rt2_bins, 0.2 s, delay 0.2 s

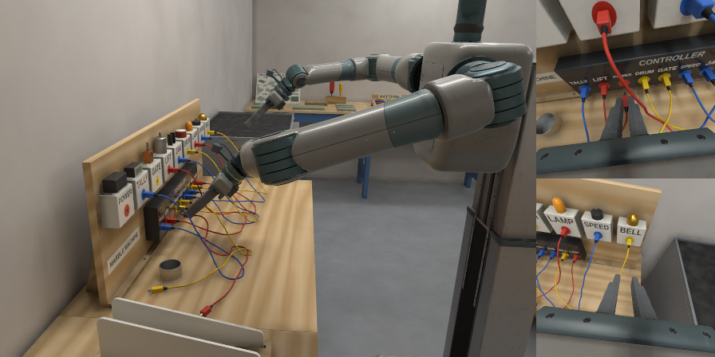R 649 -546 258, 70 -1 -71, 0 -100 0, 24. L 758 -41 84, 71 0 -71, 0 -100 0, 12. Base. Camera 439 1114 583, 8 -95 -31, -100 -8 1

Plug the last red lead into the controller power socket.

0 128 128 128 128 128 128 208 137 128 128 128 128 128 255 128 128 128
